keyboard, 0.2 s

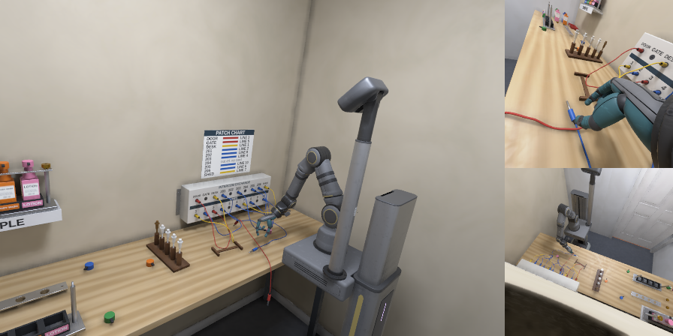R 128 690 1297, -8 92 -37, -100 -9 1, 15, tips 13 20 104, 13 59 105, 5 36 62. Base. Camera 777, 3 26 96, 99 -11 0

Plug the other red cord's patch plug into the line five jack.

> d5 f12 s11 k1 q7 l2
